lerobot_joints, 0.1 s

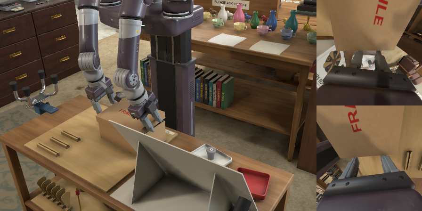R joints -34 69 22 59 10 44 120, 398 73 115, -25 -3 -97, 97 -6 -25, 64. L joints 13 76 -2 87 -19 42 91, 407 321 129, -38 14 -91, -92 3 39, 36. Torso joints 883. Base. Camera 1219 1000 796, -68 -55 -49, -61 79 -5
{"right_j1.pos": -34.3, "right_j2.pos": 68.8, "right_j3.pos": 21.5, "right_j4.pos": 59.1, "right_j5.pos": 9.6, "right_j6.pos": 44.1, "right_j7.pos": 119.9, "right_grip.pos": 68, "left_j1.pos": 13.2, "left_j2.pos": 75.8, "left_j3.pos": -2.3, "left_j4.pos": 86.6, "left_j5.pos": -19.2, "left_j6.pos": 41.9, "left_j7.pos": 90.7, "left_grip.pos": 38, "t1.pos": 882.8, "forward.pos": 0.0, "left.pos": 0.0, "turn_left.pos": 0.0}

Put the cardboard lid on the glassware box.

{"right_j1.pos": -35.3, "right_j2.pos": 69.0, "right_j3.pos": 21.5, "right_j4.pos": 58.9, "right_j5.pos": 9.2, "right_j6.pos": 43.3, "right_j7.pos": 120.7, "right_grip.pos": 68, "left_j1.pos": 13.7, "left_j2.pos": 75.7, "left_j3.pos": -1.8, "left_j4.pos": 87.2, "left_j5.pos": -19.7, "left_j6.pos": 40.1, "left_j7.pos": 90.3, "left_grip.pos": 38, "t1.pos": 882.8, "forward.pos": 0.0, "left.pos": -0.1, "turn_left.pos": 0.0}
